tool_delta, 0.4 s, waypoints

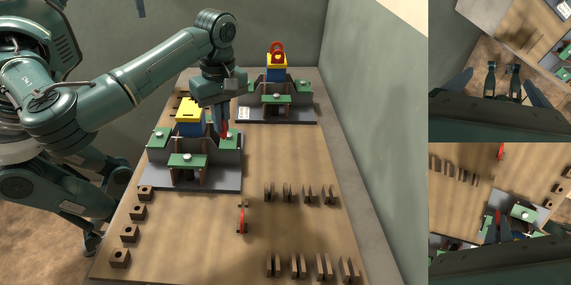R -4 367 548, 1 100 0, -89 1 -46, 6. L -248 222 1025, 0 100 0, 27 0 -96, 110. Base. Camera 549, -3 60 80, 100 5 0

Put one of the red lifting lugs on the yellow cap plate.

R390502442500499416494 L500500500500500499500 B499500500
